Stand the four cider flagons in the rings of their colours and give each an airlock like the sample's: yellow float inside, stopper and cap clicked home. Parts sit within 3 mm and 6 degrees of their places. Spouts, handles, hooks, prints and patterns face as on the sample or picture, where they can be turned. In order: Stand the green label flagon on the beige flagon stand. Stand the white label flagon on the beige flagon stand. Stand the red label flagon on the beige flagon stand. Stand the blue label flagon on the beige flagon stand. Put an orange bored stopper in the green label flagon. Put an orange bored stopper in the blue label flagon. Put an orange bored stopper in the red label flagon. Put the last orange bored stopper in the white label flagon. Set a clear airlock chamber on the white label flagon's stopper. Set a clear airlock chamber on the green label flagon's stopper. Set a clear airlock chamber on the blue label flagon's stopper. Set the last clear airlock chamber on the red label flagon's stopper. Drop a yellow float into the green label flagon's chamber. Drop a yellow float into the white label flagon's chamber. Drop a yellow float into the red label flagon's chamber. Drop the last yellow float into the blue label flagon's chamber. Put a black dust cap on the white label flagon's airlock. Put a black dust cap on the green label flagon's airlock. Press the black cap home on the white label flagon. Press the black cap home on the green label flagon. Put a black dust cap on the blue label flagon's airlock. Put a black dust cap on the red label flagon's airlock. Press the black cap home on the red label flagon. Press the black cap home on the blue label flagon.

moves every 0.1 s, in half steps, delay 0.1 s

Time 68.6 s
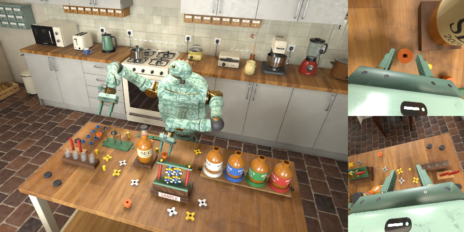C534 R399691535482573434404500527054e399658643 L487769541480592467415500552057e568708542

L502524502
L502514502
hold
hold
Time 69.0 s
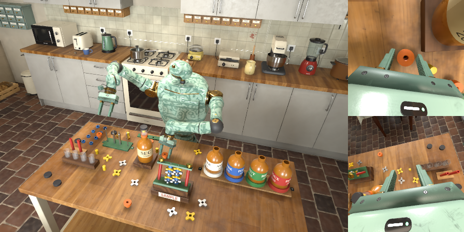C534 R399691535482573434404500526054e399658643 L487774541480592466415500552057e568711542

hold
L500498500500500500460
L500498500500500500460
L500498500500500500460
L500500502500500500490
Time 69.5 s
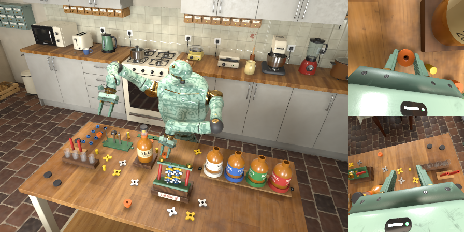C534 R399691535482573434404500526054e399658643 L487774541480592466415500552040e568711542

L500488502500500500490
L502470500500500500490
L504446499
L508422501500498500500
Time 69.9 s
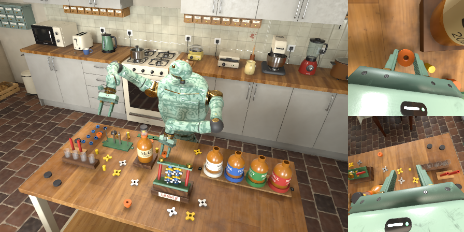C534 R399691535482573434404500526054e399658643 L487772541480592466415500552040e568709542

L516406504500496500500
L527402506500494500500
L538404506500492498500
L545404507500492498500
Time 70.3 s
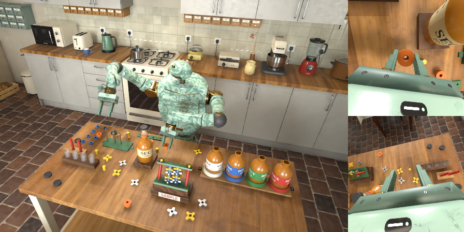C534 R399691535482573434404500526054e399658643 L491752542480592466413500550040e572697542

L554406506500490500500
L564414506500488498500
L577426501500486498500
L585440497500484498500
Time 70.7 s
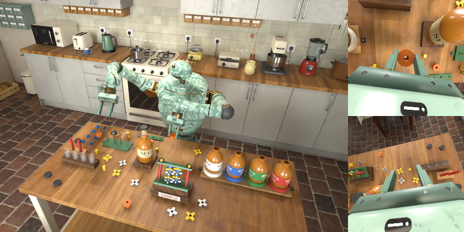C534 R399691535482573434404500526054e399658643 L503732544483592465410500544040e582685544

L596454492500482498500
L603468489500480498500
L605480488500480500500
L607488486500482500500
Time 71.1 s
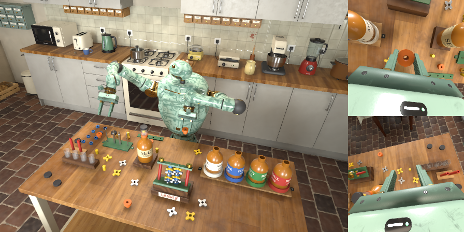C534 R399691535482573434404500526054e399658643 L523722542488592463405500531040e601679550

L607494486500482498500
L607500486500480498500
L610500484500480498500
L608500484500480498500
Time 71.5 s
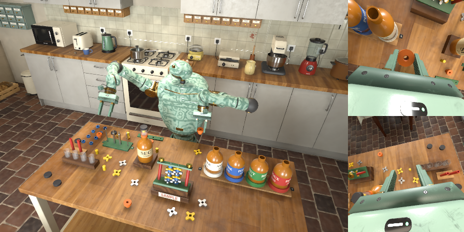C534 R399691535482573434404500526054e399658643 L546720539493592461402500518040e622683560

L608500484500480498500
L608500484500480498500
L608500484498480498500
L606500482500482498500
